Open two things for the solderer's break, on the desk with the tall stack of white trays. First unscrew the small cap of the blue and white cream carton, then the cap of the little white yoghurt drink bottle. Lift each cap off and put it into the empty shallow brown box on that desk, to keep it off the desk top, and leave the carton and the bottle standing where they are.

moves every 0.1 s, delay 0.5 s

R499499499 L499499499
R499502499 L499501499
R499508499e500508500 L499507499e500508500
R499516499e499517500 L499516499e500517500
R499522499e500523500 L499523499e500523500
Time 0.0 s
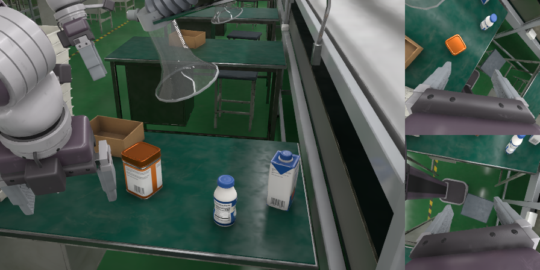C529 R461577348496593537598496521094e416473321 L445573457536592484522475406094e402468426

R500526500e503524500 L500526500e502524503
R500526500e503524500 L500525500e502523503
R499523499e501522500 L499523499e500522501
R499519499e499520500 L499519499e499521499
R499519499e499520500 L499519499e500520499
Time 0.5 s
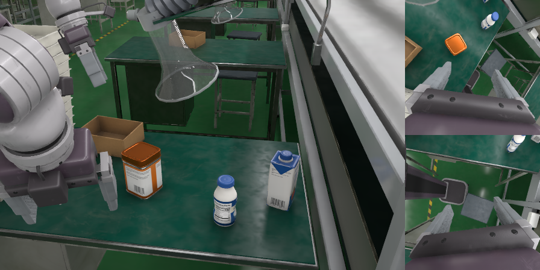C529 R461582348496593537598496521094e417476321 L444578457536592484522475406094e402472426

R499520499e500521500 L499520499e500521500
R499519499e499521500 L499519499e499521499
R499513499e495518499 L499513500e497519494
R499506499
hold
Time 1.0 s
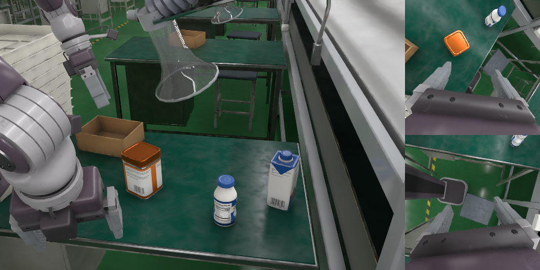C529 R461596348496593537598496520094e417491322 L445592457536592484522475406094e403486427

hold
hold
hold
R501503498498497498500 L500502500502503501500
R504507497495493495500 L501504501505508502500
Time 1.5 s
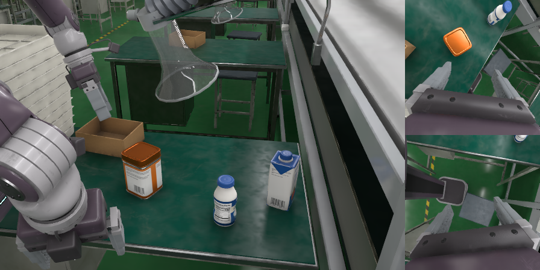C529 R461601348496593537598496521094e416498321 L444597457536592484522475406094e402493426

R508512495492488492500 L504507503509514503500
R511516494489484489500 L506510505512519504500
R514518494488482488500 L509512508514523505500
R517517496488481487500 L512512510515526505500
R518515498489480487500 L515512511516527505500
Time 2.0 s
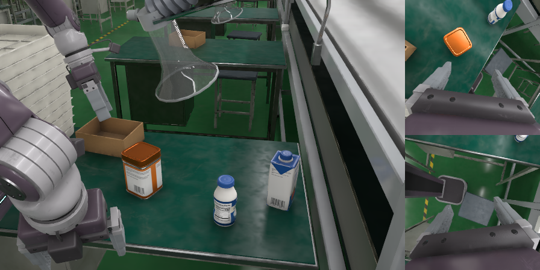C529 R462603347497594534596493525094e417498322 L445599457534593485517478404094e403493426

R519514500490479487500 L518511512516527504500
R520513502491479486500 L521510512516528502500
R520513504491479486500 L523509511515528502500
R520512508492478487500 L526509511515528501500
R519511511493477487500 L530508511515528500500
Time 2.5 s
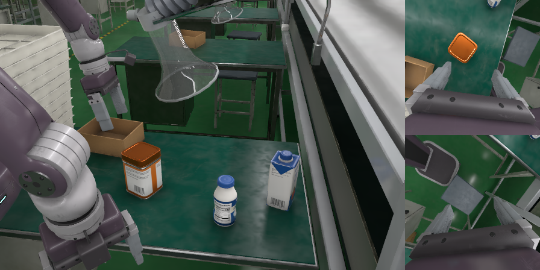C529 R469611345509598517582483554094e421501326 L450604461523597496480501402094e408495429

R519510513495477487500 L532508510514528499500
R519509516496477487500 L535508508514528499500
R518510519497477488500 L537509506514528498500
R516510522497476488500 L539509504513528497500
R514509525499476488500 L540509502512529497500
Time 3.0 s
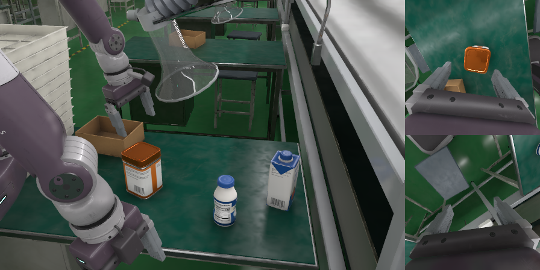C529 R482619349529595508545479587094e428507333 L465611468521597515431526433094e420500433

R513509527500476488500 L542509500512529496500
R511509529501476489500 L543510497512529495500
R509509530502475489500 L543511495511530495500
R507508531503475489500 L543512493510530495500
R505507531504476490500 L543513492510529494500
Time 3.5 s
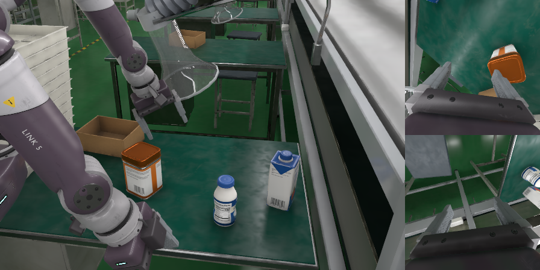C529 R491625360544588519499479598094e434514337 L486616472534591524409538485094e432507436

R502507532505476490500 L543512490510529493500
R501506532506476490500 L542512489510529492500
R499505531506475490500 L541511489510529492500
R497504530507475491500 L539510490510529491500
R494504529507476491500e504528498 L536509490510529490500e511517507
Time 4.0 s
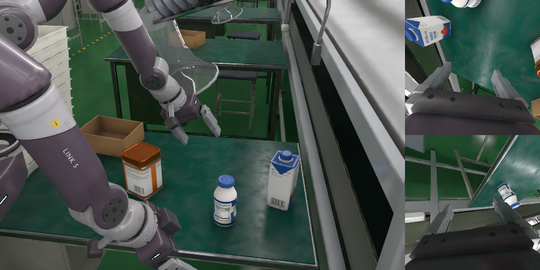C529 R496629375547579540457481588094e439521340 L507622470551584519417542536094e443514440

R492503527508476491500 L533508490510528490500
R490502525508476490500 L527507491510526491500
R489502523508476490500 L523504494509523491500
R488503520508477491500 L515503496507517493500
R489502517508478492500 L509501498505511495500
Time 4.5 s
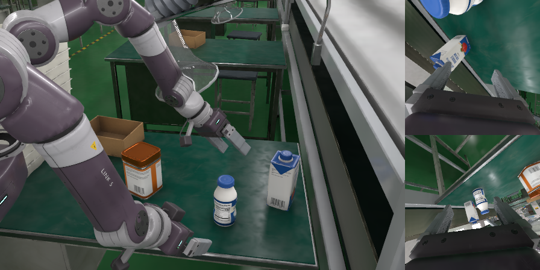C529 R496633394533565568418485555094e446535342 L532629463569573499460538583094e456531445

R491501511506483493500
R493500506504489495500
R496499503503495497500 L498498500
L499499500500500500500
L499499500
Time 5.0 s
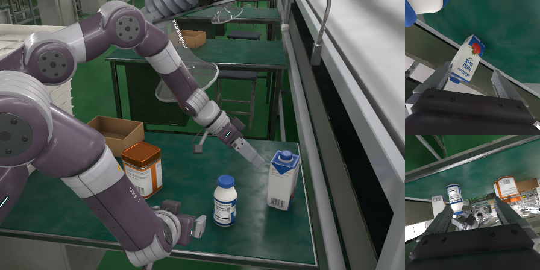C529 R491635406509551586401496513094e450547343 L543633459574565483498528596094e460542448

R499499499500500500500
hold
R499499499
hold
hold
